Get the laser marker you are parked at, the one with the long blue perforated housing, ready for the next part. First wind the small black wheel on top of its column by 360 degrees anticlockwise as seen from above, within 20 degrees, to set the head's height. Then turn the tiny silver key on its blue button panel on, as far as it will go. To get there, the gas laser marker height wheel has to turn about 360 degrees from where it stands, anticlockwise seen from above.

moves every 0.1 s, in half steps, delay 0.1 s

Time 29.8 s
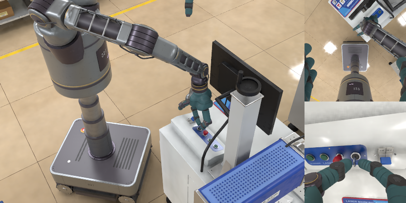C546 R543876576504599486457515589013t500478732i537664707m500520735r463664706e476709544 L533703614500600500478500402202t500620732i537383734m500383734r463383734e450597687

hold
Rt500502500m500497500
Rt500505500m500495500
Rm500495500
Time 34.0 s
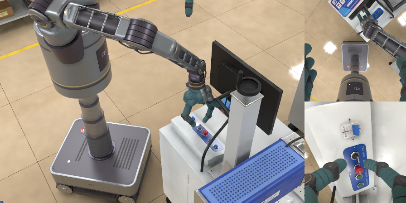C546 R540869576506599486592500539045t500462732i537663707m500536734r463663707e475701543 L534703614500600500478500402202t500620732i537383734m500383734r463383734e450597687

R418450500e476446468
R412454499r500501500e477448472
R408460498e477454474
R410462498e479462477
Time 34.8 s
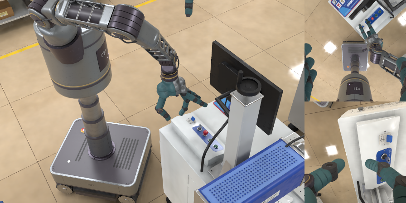C546 R505853575507599486592499540049t500459732i537664707m500537735r463665706e464678530 L533703614500600500478500402202t500620732i537383734m500383734r463383734e451597687

R407476495
R415478497
R429482498
R447484498
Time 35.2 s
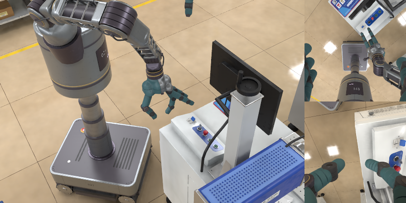C546 R488848575507599486592499539049t500459732i537664707m500537735r463665706e459672526 L533703614500600500478500402202t500620732i537383734m500383734r463383734e451597687

R465490500
R483494502
hold
hold
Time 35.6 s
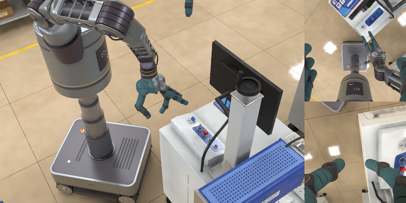C546 R482846574506599486592500539049t500459732i537664707m500537735r463664706e456670524 L533703613500600500478500402202t500620732i537383734m500383734r463383734e451597687

hold
hold
hold
R497498503
hold
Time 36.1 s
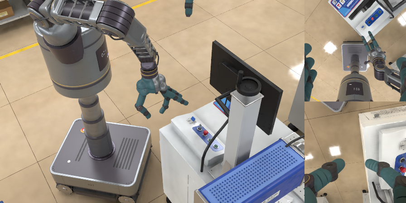C546 R482846574505599486592501539049t500459732i537664707m500537735r463664706e457670524 L533703614500600500478500402202t500620732i537383734m500383734r463383734e451597687

hold
hold
hold
hold
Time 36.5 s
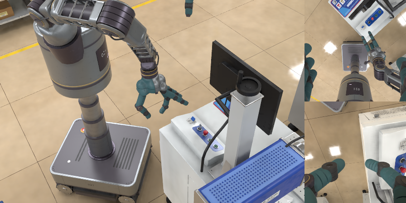C546 R482847574505599486592501539049t500459732i537664707m500537735r463664706e457670524 L533703614500600500478500402202t500620732i537383734m500383734r463383734e451597687

hold
hold
hold
hold
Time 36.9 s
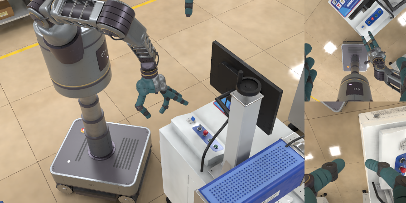C546 R482847574505599486592501539049t500459732i537664707m500537735r463664706e457670524 L533703614500600500478500402202t500620732i537383734m500383734r463383734e451597687

done
